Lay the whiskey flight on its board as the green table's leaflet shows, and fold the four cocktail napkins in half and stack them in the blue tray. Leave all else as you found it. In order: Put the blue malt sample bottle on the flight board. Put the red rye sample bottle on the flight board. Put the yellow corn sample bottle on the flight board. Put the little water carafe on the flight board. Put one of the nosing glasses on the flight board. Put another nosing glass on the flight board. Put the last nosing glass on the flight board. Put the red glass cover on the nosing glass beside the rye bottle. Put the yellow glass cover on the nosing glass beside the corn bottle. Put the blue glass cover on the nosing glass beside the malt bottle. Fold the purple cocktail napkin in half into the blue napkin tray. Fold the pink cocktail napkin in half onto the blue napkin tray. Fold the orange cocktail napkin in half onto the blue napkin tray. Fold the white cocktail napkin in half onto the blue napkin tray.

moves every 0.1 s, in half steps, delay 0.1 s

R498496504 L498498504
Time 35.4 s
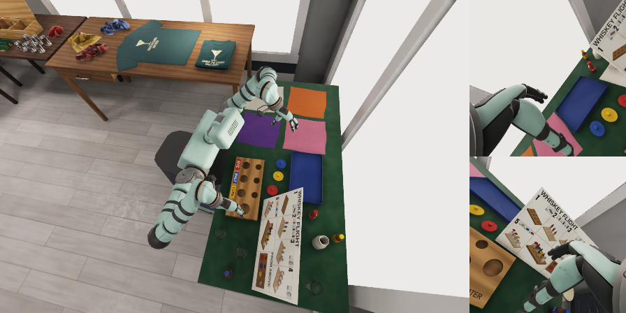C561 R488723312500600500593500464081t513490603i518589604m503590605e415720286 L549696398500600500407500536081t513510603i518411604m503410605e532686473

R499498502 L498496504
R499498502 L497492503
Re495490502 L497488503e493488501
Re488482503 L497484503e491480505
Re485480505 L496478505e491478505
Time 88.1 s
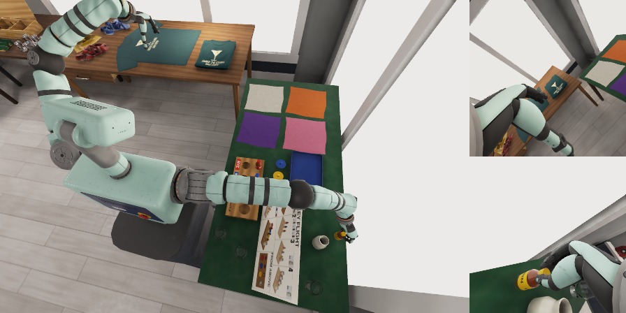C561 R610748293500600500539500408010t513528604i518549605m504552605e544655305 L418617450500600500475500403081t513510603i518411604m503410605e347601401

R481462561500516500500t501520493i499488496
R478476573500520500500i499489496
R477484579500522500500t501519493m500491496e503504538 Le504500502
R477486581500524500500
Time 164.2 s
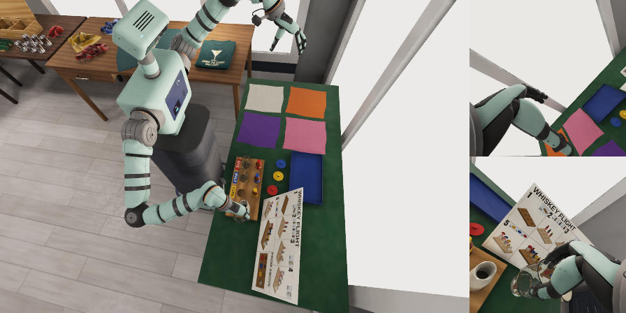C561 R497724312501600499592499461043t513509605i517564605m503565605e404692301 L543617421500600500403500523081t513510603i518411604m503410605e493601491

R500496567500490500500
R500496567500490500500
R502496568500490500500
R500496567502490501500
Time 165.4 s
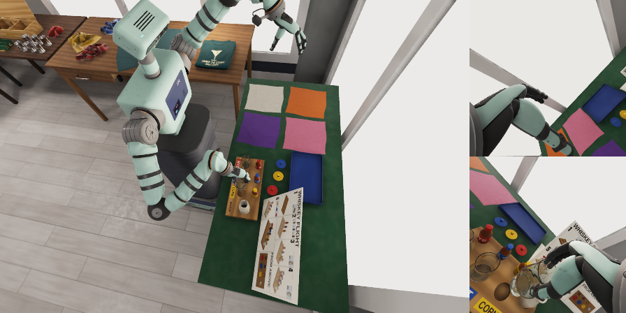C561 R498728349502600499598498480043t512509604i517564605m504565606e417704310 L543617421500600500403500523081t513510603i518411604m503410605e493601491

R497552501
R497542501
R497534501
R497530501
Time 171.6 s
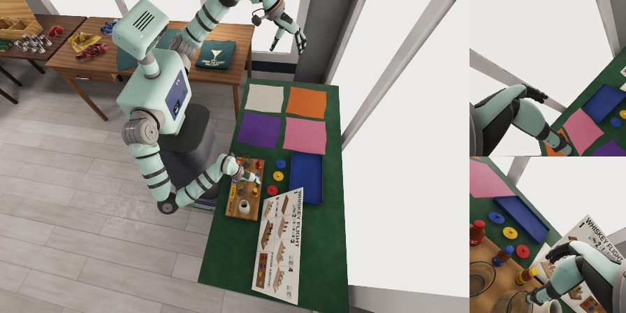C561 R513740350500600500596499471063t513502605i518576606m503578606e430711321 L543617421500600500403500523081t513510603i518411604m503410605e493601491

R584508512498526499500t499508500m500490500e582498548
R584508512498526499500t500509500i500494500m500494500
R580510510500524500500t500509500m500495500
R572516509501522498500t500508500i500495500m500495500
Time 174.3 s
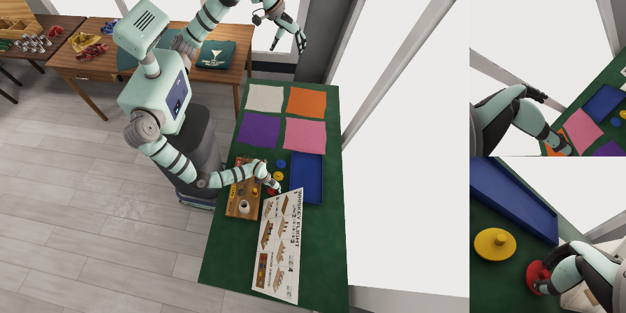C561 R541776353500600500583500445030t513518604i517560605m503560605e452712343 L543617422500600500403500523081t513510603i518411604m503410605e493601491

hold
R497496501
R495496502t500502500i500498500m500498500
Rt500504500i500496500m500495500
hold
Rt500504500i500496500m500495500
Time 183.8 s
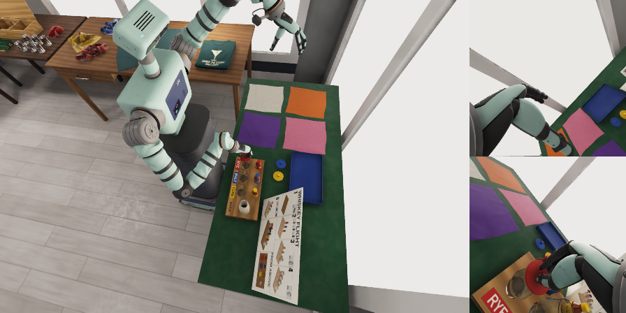C561 R505748391505600500600495498007t513527605i518548605m504547606e433720335 L543617422500600500403500523081t513510603i518411604m503410605e493601491

Rt500499500i500501500m500501500
Rt500498500i500502500m500502500
Rt500498500i500503500m500502500
Rt500494500i500506500m500508500
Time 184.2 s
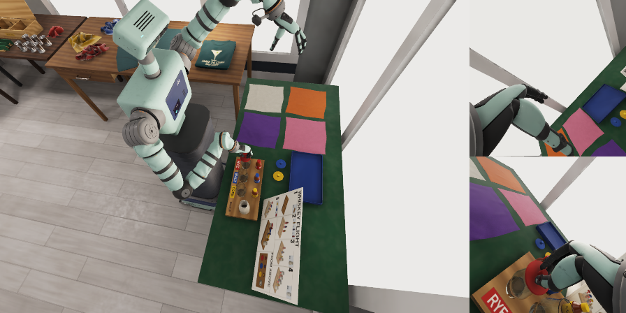C561 R505748391505600500600495498012t513525605i518550605m504549606e433720335 L543617422500600500403500523081t513510603i518411604m503410605e493601491

Rt500491500i500510501m500512500
Rt500494500
Ri500506500
Rm500501500
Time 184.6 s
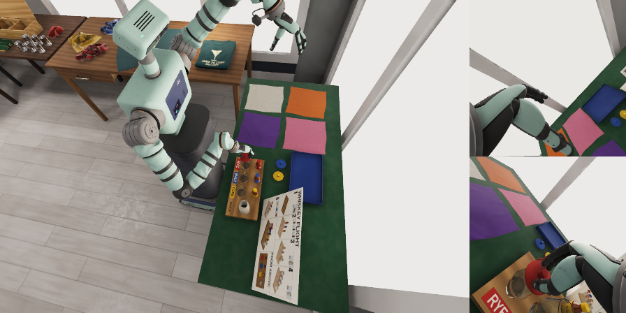C561 R505748391505600500600495498029t513518605i518559606m504560606e433720335 L543617422500600500403500523081t513510603i518411604m503410605e493601491

hold
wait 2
R497494501
R497486501
R498476499
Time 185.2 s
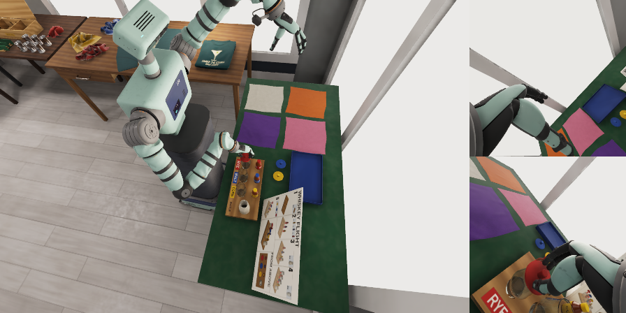C561 R505748391505600500600495498030t513518605i518561605m504560606e433720335 L543617422500600500403500523081t513510603i518411604m503410605e493601491

R500468500m500501500
R507464499
R518464493499502502500t500499500i500502500m500502500
R542468483500508504500e541484506
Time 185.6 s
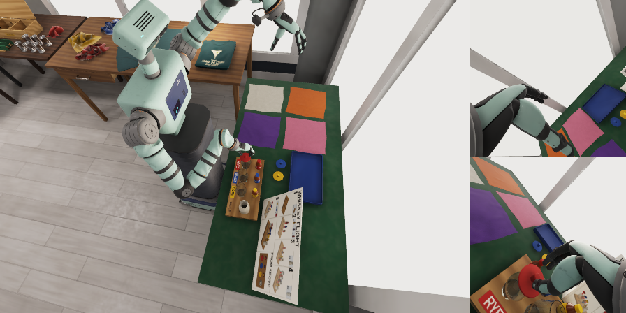C561 R506741391505600500600495497031t513518605i518561605m504561606e436719337 L543617422500600500403500523081t513510603i518411604m503410605e493601491

R567478474501514507500t500498500e553478507
R578490470500516504500e552476511
R580500471501516503500e547476511
R577506472500518500500e547476513
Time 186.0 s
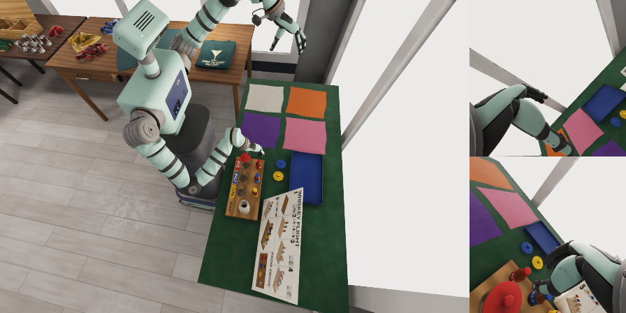C561 R521738385500600500599500487034t513516605i518562605m504562606e447714339 L543617422500600500403500523081t513510603i518411604m503410605e493601491

R577512472498518499500
R579512473501518498500
R578512470501520498500
R574516473499518497500
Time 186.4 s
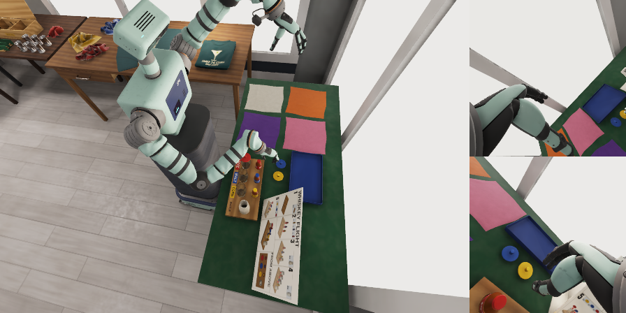C561 R537741380499600500597501475034t513516605i518563605m504562606e455710342 L543617422500600500403500523081t513510603i518411604m503410605e493601491

R567522476499516497500t500501500i500499500
R541536485499510497500
R514550493499504497500i500499500m500499500
R499558497
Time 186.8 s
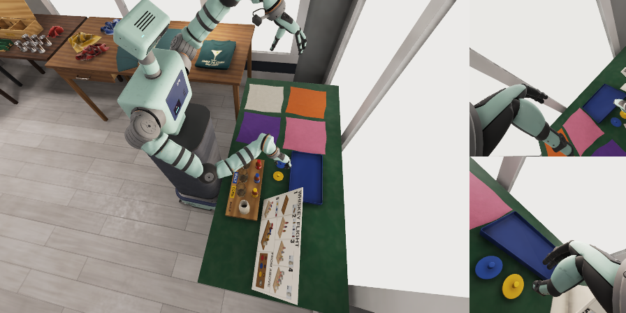C561 R551748375499600500593501464033t513517605i518562605m504562606e463705348 L543617422500600500403500523081t513510603i518411604m503410605e493601491

R496562500t500501500
R495562502i500499500m500499500e502502512
R496558500
R496546498
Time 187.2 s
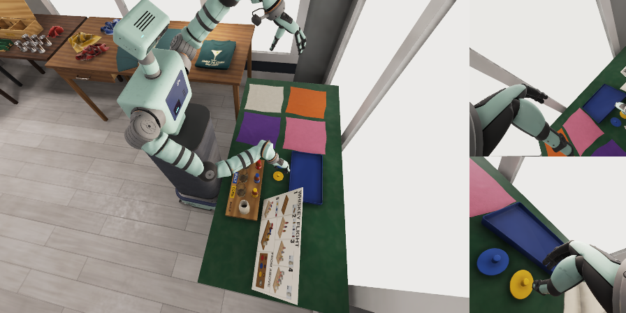C561 R551763375500600500593500464031t513517605i518561605m504561606e462707351 L543617422500600500403500523081t513510603i518411604m503410605e493601491

R497536501
R497530501
R497526501
R497522501
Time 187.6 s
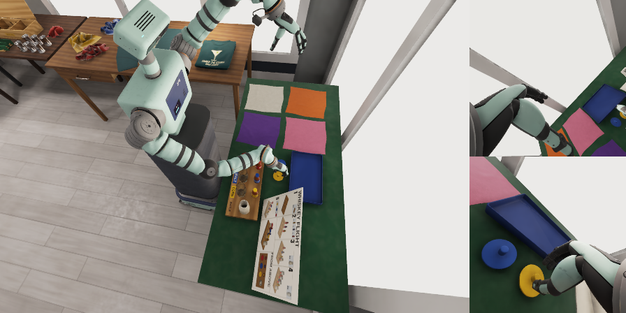C561 R551771375500600500593500464031t513518605i518561605m504561606e463707353 L543617422500600500403500523081t513510603i518411604m503410605e493601491

R498518499
R498512499
R496506500
R496502500
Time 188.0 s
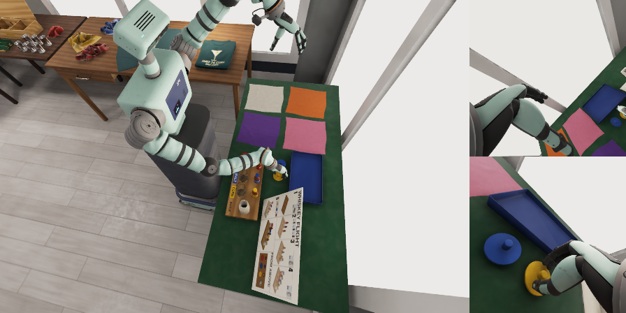C561 R551776375500600500593500464031t513518605i518561605m504561606e463707356 L543617422500600500403500523081t513510603i518411604m503410605e493601491

hold
hold
hold
R496496498t500503500i500498500m500496500
Rt500505500i500495500m500494500
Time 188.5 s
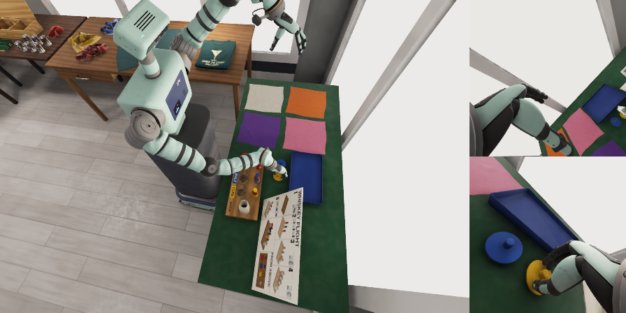C561 R550776375500600500593500464030t513518605i518560605m504560606e463707356 L543617422500600500403500523081t513510603i518411604m503410605e493601491

Rt500505500m500494500
Rt500505500i500495500m500494500
Rt499505500i500495500m500494500
Rt499504500i500495500m500494500
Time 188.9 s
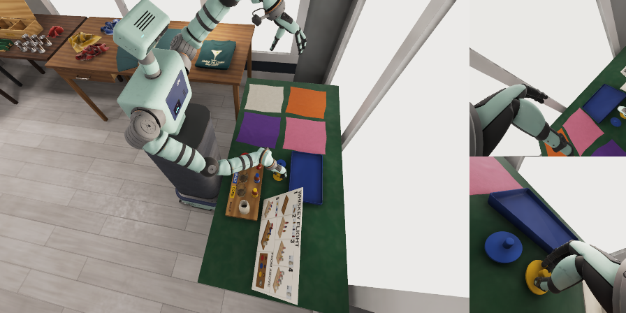C561 R550776375500600500593500464017t513524605i518554605m504553606e463707356 L543617422500600500403500523081t513510603i518411604m503410605e493601491

Rt500505500i500495500m500494500
Rt500505500i500495500m500494500
Rt500502500i500495500
Rt500500499i500495500m500499499
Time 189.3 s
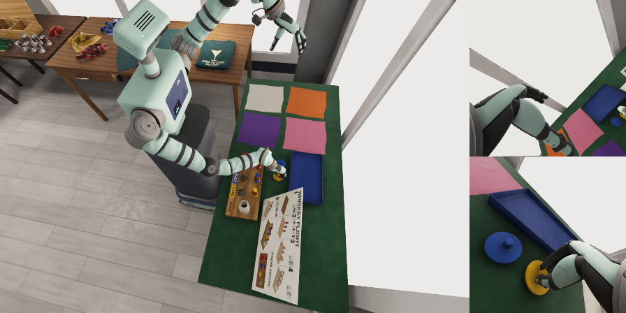C561 R550776375500600500593500464009t513527605i518548606m504548607e463707356 L543617422500600500403500523081t513510603i518411604m503410605e493601491

Rt500500499i500494500
Rt500508498i500498499m500496498
Rt501512497i500496497
Rt501514496i499496497m500495498
